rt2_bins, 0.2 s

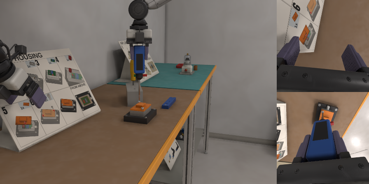R 350 -264 239, 0 0 -100, -14 -99 0, 42. L 105 116 157, 51 -35 -79, -57 -82 0, 94. Base. Camera -659 -42 347, 95 -21 -24, -21 -98 -1

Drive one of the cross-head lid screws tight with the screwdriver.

0 128 128 127 128 128 128 172 128 128 128 128 128 128 0 128 128 128
